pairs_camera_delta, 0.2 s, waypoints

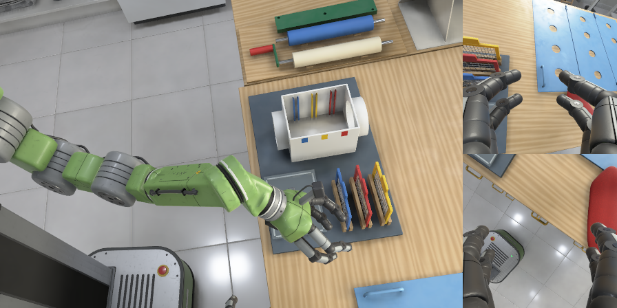R 41 351 844, 35 17 92, 68 63 -37, 126, tips 18 -74 147, 18 74 147, -18 74 147, -18 -74 147. L 199 156 840, 80 42 42, -2 73 -69, 48, tips 18 32 147, 18 -32 146, -18 -32 146, -18 32 146. Base. Camera 1064, -16 -46 -88

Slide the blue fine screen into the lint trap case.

R: position x=+0 y=+0 z=+0 | L: position x=-7 y=-22 z=+16 rotation rx=+7.1 ry=-3.9 rz=-2.1 grip=-1 index index_x=+0 index_y=+0 index_z=+0 middle middle_x=+0 middle_y=+0 middle_z=+0 ring ring_x=+0 ring_y=-1 ring_z=+0
